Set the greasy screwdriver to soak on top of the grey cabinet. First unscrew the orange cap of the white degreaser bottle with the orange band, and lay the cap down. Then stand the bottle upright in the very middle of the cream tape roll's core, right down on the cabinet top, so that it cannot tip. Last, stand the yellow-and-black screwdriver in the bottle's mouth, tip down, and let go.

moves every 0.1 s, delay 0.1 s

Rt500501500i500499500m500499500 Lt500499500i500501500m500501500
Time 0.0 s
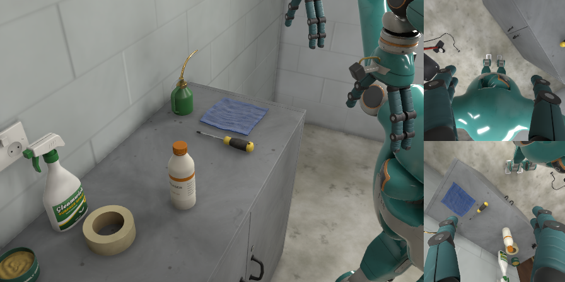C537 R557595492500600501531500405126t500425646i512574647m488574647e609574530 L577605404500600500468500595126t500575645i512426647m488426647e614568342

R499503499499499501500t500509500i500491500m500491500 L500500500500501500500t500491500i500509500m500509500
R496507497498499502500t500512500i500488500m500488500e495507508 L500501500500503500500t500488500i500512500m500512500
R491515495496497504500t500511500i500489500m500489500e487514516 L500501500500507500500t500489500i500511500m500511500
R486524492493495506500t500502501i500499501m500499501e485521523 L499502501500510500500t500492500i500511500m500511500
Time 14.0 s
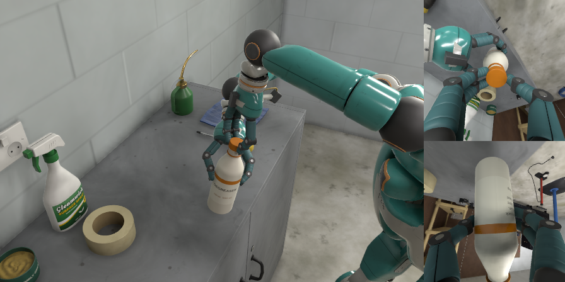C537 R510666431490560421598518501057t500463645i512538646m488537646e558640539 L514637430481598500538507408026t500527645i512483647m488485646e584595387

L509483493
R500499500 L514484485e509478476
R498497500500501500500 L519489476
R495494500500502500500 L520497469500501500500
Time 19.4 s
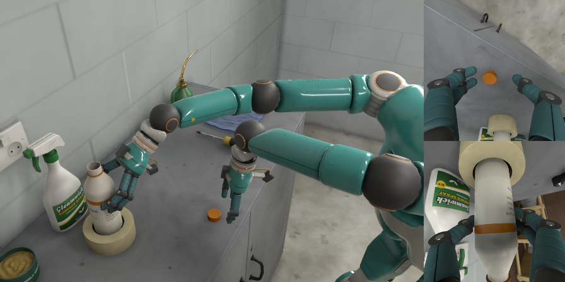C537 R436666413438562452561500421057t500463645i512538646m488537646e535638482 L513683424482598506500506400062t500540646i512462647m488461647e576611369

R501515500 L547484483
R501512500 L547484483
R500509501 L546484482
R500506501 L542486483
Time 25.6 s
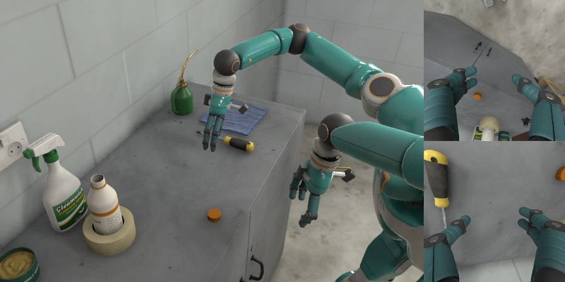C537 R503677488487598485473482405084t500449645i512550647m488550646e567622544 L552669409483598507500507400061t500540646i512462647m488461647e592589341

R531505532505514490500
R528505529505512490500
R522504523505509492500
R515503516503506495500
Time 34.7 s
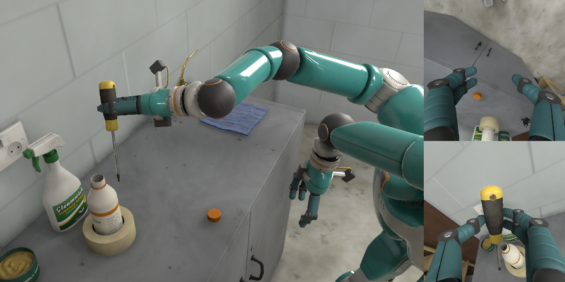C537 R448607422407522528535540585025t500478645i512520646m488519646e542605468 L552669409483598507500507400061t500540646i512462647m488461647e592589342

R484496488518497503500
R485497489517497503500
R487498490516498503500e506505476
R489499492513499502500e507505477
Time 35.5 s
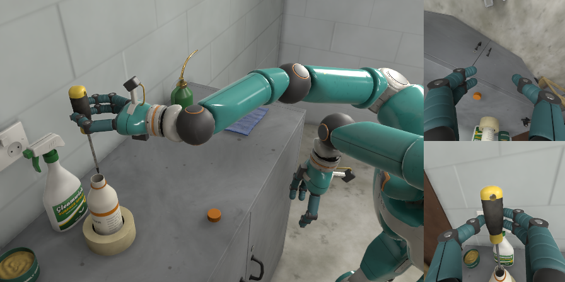C537 R437604414404504529529503596025t500478645i512520646m488519646e545610450 L552669409483598507500507400061t500540646i512462647m488461647e592589342

hold
hold
R500501500
R500503499500499501500
R500508498501499502500
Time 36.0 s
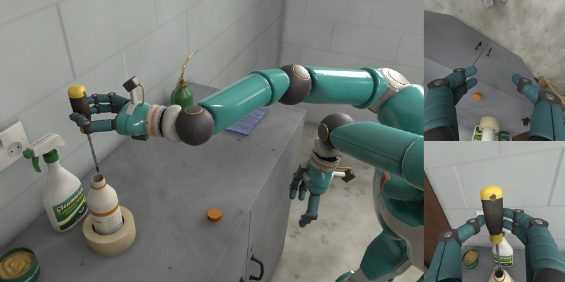C537 R437604414404504529530503595025t500478645i512520646m488519646e545610450 L552669409483598507500507400061t500540646i512462647m488461647e592588342

R501514498501500502500e498502500
R501521498e498504501
R501525498501500501500e496507501
R500528500
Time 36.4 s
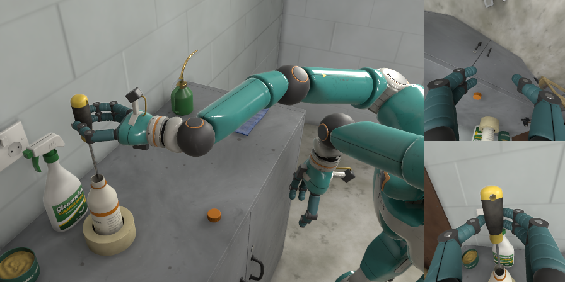C537 R437610413404501529529503596025t500478645i512520646m488519646e545611451 L552669409483598507500507400061t500540646i512462647m488461647e592589341

R500529500
R500530500e499508498
R500531499e499509496
R501526500
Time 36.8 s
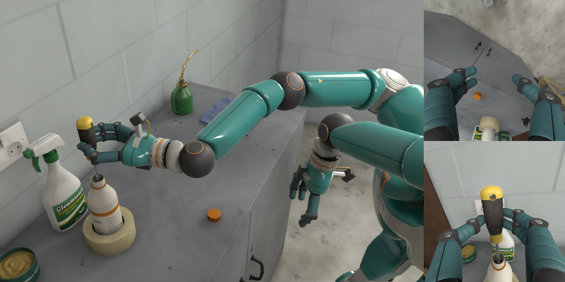C537 R437624413404500529529502596025t500478645i512520646m488519646e543616451 L552669409483598507500507400061t500540646i512462647m488461647e593588341

R501525500
R500516501
R500512500
R500506500
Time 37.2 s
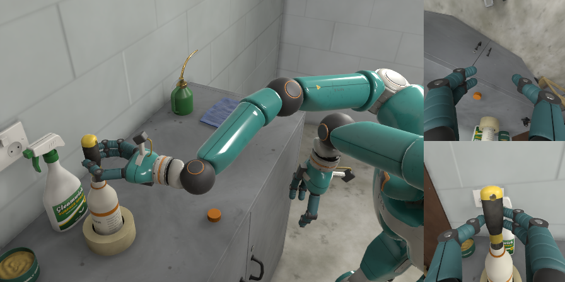C537 R437634413404500528528502596025t500478645i512520646m488519646e542620451 L551669409483598507500507400061t500540646i512462647m488461647e592589341

R500503500
hold
hold
hold
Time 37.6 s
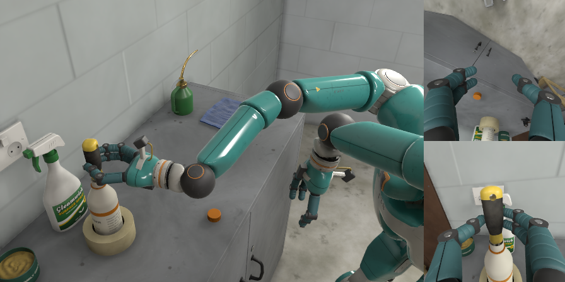C537 R437636413404500528528502596025t500478645i512520646m488519646e542621451 L552669409483598507500507400061t500540646i512462647m488461647e592589341

Rt500515495i500488496m500489496
Rt500501500i500499500m500499500
Rt500499500i500501500m500501500
Rt500498500i500503500m500503500
Rt500497500i500504500m500504500
Rt500492500i500510500m500509500
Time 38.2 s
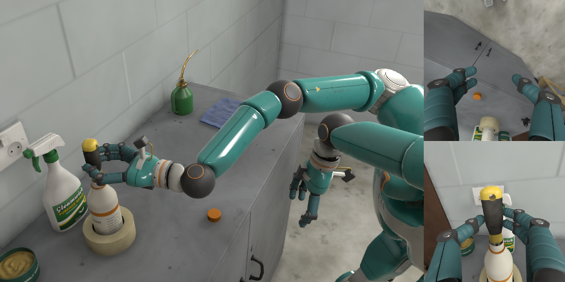C537 R437636413404500528528502596030t500475645i512522647m488522646e542621451 L552669409483598507500507400061t500540646i512462647m488461647e592589341

Rt500484500i500517500m500517500
Rt500487500
hold
hold
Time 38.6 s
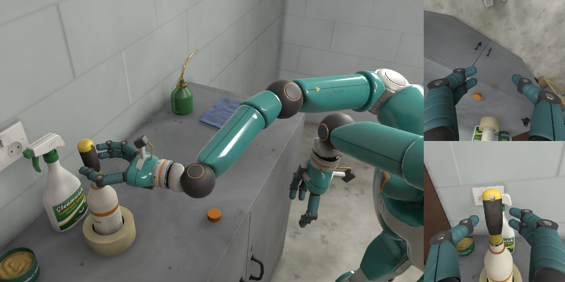C537 R437635413404500529529502596057t500462645i512536647m488536646e542621451 L552669409483598507500507400061t500540646i512462647m488461647e592589341

hold
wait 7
R501500500
R503500499
R508499497
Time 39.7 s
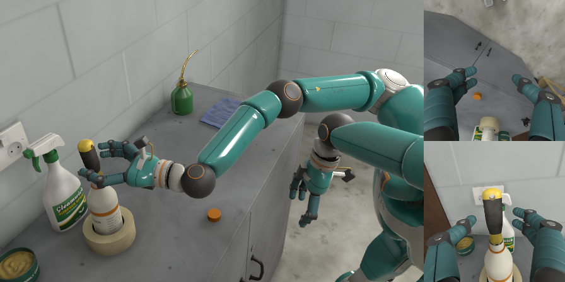C537 R438636413404500528528502596063t500459645i512540647m488539646e542621451 L552669409483598507500507400061t500540646i512462647m488461647e592589341

R516498495
R525497492
R532496490
R534496490
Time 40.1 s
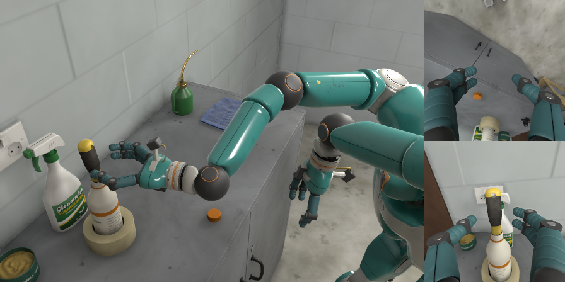C537 R446635410404500528528502596063t500459645i512540647m488539646e542616453 L552669409483598507500507400061t500540646i512462647m488461647e592589341

R532497490
R524498492
R516499495500501500500
R509499498
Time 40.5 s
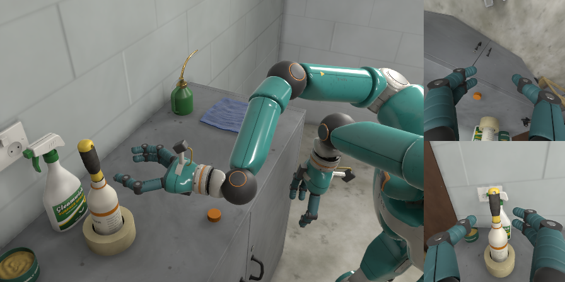C537 R458634406404500528528502596063t500459645i512540647m488539646e544610454 L552669409483598507500507400061t500540646i512462647m488461647e592589341

hold
hold
hold
hold
